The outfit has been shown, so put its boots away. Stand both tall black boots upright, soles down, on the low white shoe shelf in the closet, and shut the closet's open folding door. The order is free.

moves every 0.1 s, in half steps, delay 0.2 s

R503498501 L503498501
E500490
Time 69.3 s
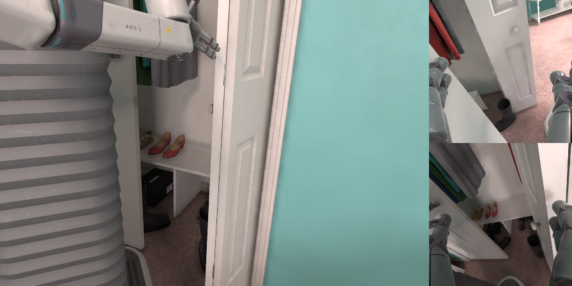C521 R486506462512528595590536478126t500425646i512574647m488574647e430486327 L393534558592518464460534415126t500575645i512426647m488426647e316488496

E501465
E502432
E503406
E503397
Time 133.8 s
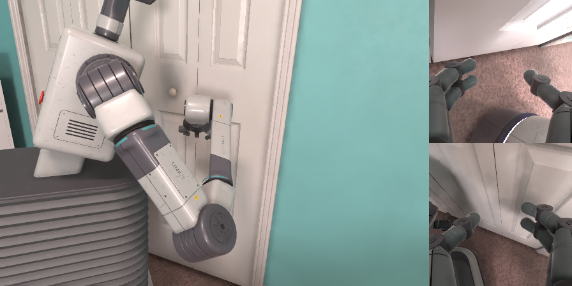C521 R490588506497560580600501503053t500465646i512534647m488535647e501596377 L420721550575565514558446439061t500539645i512461647m488462646e432610520

hold
hold
hold
hold
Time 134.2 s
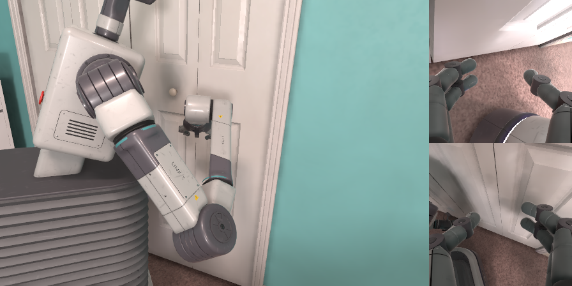C521 R490588506497560580600501503053t500465646i512534647m488535647e501596377 L420721550575565514558446439061t500539645i512461647m488462646e432610520

done
